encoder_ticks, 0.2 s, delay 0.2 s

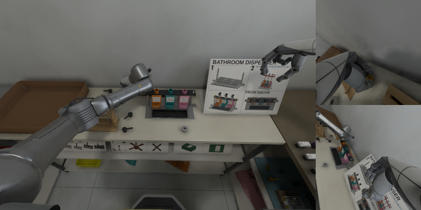R joints 100 104 -101 123 105 -42 0, 549 -415 327, 0 0 -100, 82 57 0, 36, tips 14 24 134, 26 77 136, 7 77 135, -11 43 71. L joints 53 19 -57 62 19 -93 108, 761 186 13, 0 0 -100, -51 -86 0, 13, tips 16 -34 134, 26 -63 136, 6 -64 136, -11 -43 66. Torso joints 783. Base. Head 1 51. Camera 132 -1 652, 63 1 -78, 2 -100 0
3191,3234,901,3447,3238,1565,2044,36,14,24,134,26,77,136,7,77,135,-11,43,71,2652,2264,1396,2752,2269,986,3273,13,16,-34,134,26,-63,136,6,-64,136,-11,-43,66,783,0,0,2048,2060,2625

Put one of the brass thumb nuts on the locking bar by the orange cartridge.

3191,3234,901,3448,3238,1565,2044,37,14,25,134,26,77,136,7,76,135,-11,43,71,2654,2279,1409,2802,2269,953,3258,0,17,-46,131,25,-57,134,6,-58,133,-11,-44,62,783,0,0,2048,2060,2625
